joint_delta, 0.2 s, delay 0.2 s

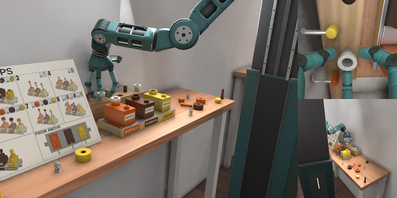R joints 44 32 64 -36 -77 -116, 402 -399 100, -1 0 -100, 27 96 0, 43, tips 0 -30 152, 26 15 152, -26 15 152. Torso joints 813. Base. Camera 826 513 397, -55 -78 -30, -82 57 4

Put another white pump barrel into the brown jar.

R500500500500500500486t500507500i493496500m507496500 B500500500
